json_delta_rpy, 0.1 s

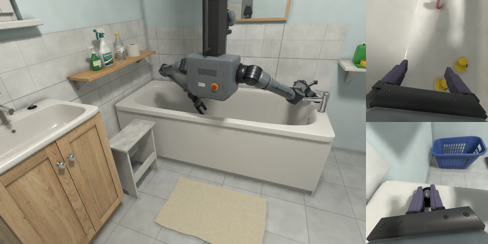R 671 -609 580, 41 -71 -57, -87 -49 0, 19. L 380 291 370, 19 -52 -83, -97 -22 -9, 94. Base. Camera -1205 -614 1309, 70 52 -50, 57 -82 -5

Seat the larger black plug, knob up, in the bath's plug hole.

{"right": {"position": {"x": -1.2, "y": 1.6, "z": 9.1}, "grip": 0.00}}
